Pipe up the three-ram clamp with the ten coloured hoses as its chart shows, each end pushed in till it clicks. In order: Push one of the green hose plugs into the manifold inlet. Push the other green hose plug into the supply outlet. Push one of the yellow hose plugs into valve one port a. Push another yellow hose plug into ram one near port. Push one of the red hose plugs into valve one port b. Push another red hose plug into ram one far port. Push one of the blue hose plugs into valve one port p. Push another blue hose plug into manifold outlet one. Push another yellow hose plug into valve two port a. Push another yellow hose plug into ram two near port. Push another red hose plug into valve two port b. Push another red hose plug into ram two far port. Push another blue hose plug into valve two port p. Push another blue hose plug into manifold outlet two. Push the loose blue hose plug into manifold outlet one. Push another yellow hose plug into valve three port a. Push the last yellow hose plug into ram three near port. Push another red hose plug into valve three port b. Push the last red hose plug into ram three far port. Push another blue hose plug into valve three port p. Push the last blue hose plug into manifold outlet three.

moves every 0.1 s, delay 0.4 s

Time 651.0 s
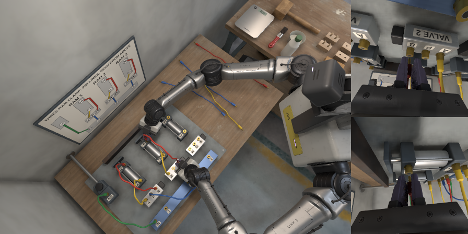C572 R460770306474582448590500456011e539731377 L500774275457582538434500425011e559697197

hold
R500504500 L500503500
hold
L500503500
R500507501 L501507499
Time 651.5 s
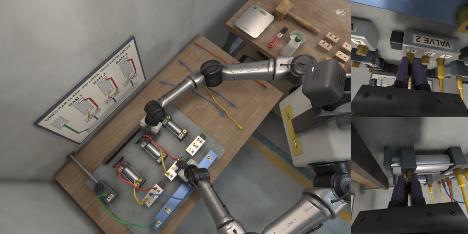C572 R460773307475581448590500456011e539732377 L500777275457582538434500425011e558698198

R501512501 L501511499
R501515502 L501513498
R501516502 L502515498499500499500
R501516502 L502514498
R501512503
R502512503 L503511497
R502511503 L503510497
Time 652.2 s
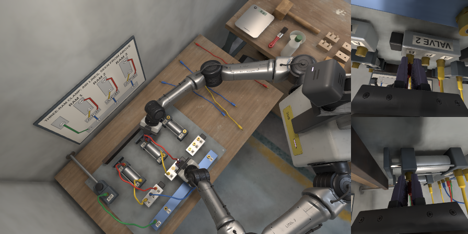C572 R460774307474581447590500457011e540734377 L500778275456581539434500425011e558700197

R501505501 L501504498
R500499500 L500498500
R500497499502501499500 L500496500
hold
hold
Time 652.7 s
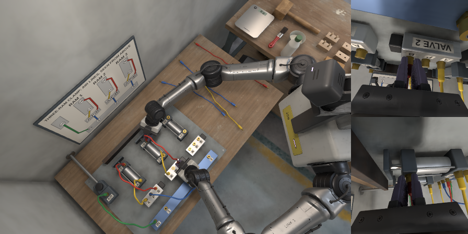C572 R460775307474580446590500457011e540734377 L500779275456581539433500425011e559700197

hold
R499497499500500500510 L500496500501500500510
R499497499500500500508 L500496500501500500508
hold
R500499500
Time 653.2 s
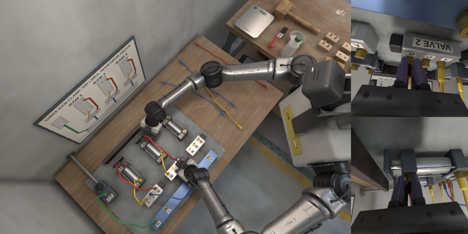C572 R460774307474582449590500456011e539733376 L500778275457582537434500425011e558699198

hold
hold
R501500502 L502501498
R505493510e501496516 L508494492
R511485518e503494530 L516486488
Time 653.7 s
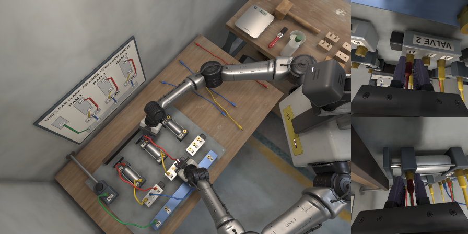C572 R460774306474582449590500456019e539732376 L500777275457582538434500425019e558698198

R521476523e507493542 L525476492
R531472520e510492545 L531471502
R539472513 L532472517
R541478504 L528478526
R527487500 L517487521
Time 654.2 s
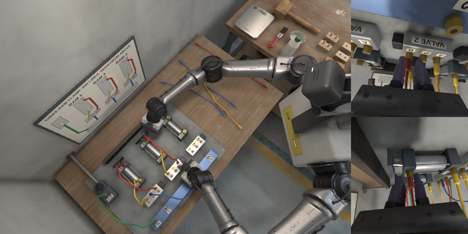C572 R464768312474582449590500455019e541731387 L506772271457582538434500425019e562695192

R511495499
L500500500
hold
R500501500 B500500499
B500500492
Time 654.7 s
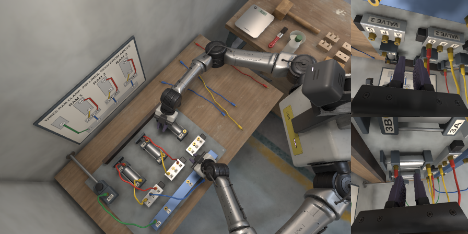C572 R479758316474582449589500455019e545728401 L517762279457582538434500425019e563691192

B500500478
B500500462
B500501448
B500501437
B500500430
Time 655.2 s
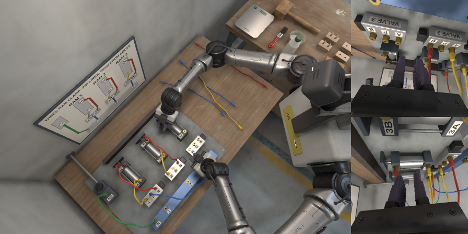C572 R480759319473582449588500453019e547728403 L517762282458582539432500427019e560691194

B500500427
B500500427
B500500431
L501500499500500501500 B500501439
Le500497501 B500501450
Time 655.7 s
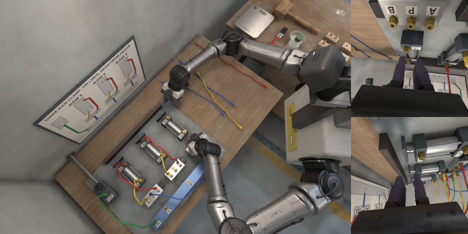C572 R486759356462582457576500435019e571728422 L514762311468582548417500444019e537691215

B501500463
B501500479
hold
L500500499
hold
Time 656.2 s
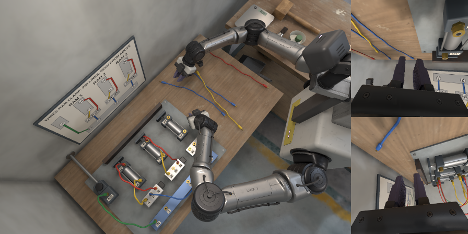C572 R500759387454582465561500420019e596728434 L518762337478582553408500462019e520690239

hold
hold
hold
hold
hold
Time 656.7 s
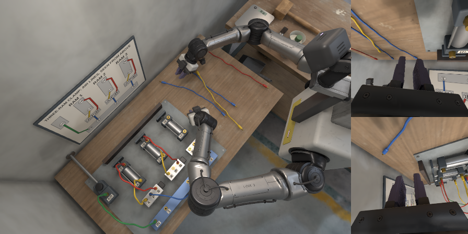C572 R501759388454582466560500420019e597728434 L518762339478582554407500463019e519691240

hold
R499500502502495498516 L503501500497499499517
R499500504504490495500 L507502500494499497500
R497500505506486493500 L510503500491498496500
R497500505506484493500 L511503500490497496500
